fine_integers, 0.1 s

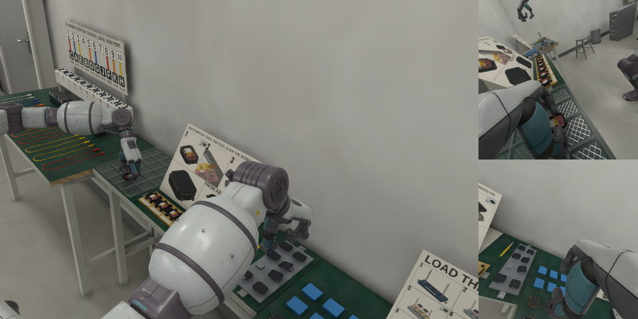R 787 -514 278, -1 1 -100, 100 0 -1, 22, tips 24 29 133, 25 87 135, 8 55 93. L 679 342 15, -16 -3 -99, -18 98 0, 17, tips 24 -32 133, 25 -83 135, 9 -54 87. Base. Camera 302 -979 868, 51 71 -49, 83 -55 8
78724,-51448,27801,-22123,-22150,-56,2173,2396,2878,13341,2516,8731,13496,834,5452,9286,67879,34195,1500,2747,-29691,207,1672,2412,-3159,13343,2550,-8315,13549,896,-5426,8701,0,0,0

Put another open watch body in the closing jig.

78719,-51450,27811,-22124,-22151,-58,2202,2398,2924,13310,2519,8732,13488,835,5376,9293,67883,34199,2546,2750,-29695,207,211,2437,-3781,13096,2652,-7532,13322,896,-5421,8443,2,1,2
